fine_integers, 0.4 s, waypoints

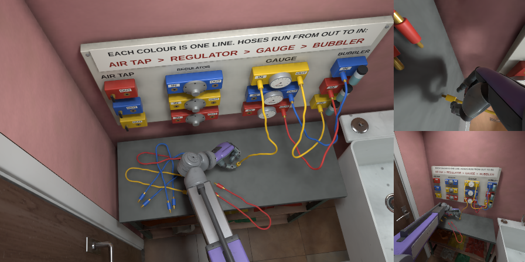R 690 -108 49, -39 -62 -67, 83 -56 4, 10, tips 15 27 122, 15 68 123, 6 36 86, -8 32 78, -18 32 70. Base. Camera 327 128 1277, 38 -9 -92, -24 -97 0
69010,-10831,4918,22666,11731,-9697,968,1467,2735,12169,1544,6789,12295,633,3616,8650,-830,3158,7800,-1787,3198,6997,0,0,0

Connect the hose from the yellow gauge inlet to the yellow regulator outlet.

68435,-11984,3709,22662,11685,-9779,1044,1484,2734,12167,1550,6812,12311,633,3586,8672,-854,3103,7673,-1733,3232,7013,-37,37,-1
